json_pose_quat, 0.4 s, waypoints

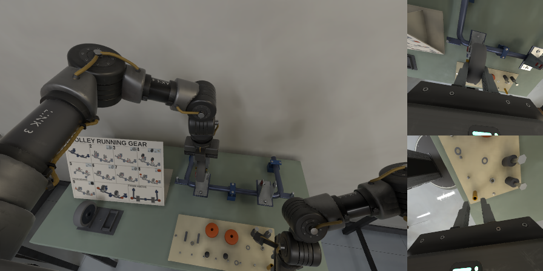R 276 -201 85, 0 1 -100, 99 -13 0, 26. L 519 79 243, 0 1 -100, 0 -100 -1, 30. Base. Camera 130 12 815, 68 10 -73, 15 -99 0
{"right": {"position": [0.276, -0.201, 0.085], "rotation": [0.003, -0.751, -0.660, -0.003], "gripper": 0.026}, "left": {"position": [0.519, 0.079, 0.243], "rotation": [0.004, -1.000, -0.001, -0.003], "gripper": 0.030}, "base": [0.000, 0.000, 0.000]}

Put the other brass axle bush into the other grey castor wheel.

{"right": {"position": [0.275, -0.201, 0.053], "rotation": [-0.001, -0.751, -0.661, 0.000]}, "left": {"position": [0.533, 0.080, 0.220], "gripper": 0.000}}
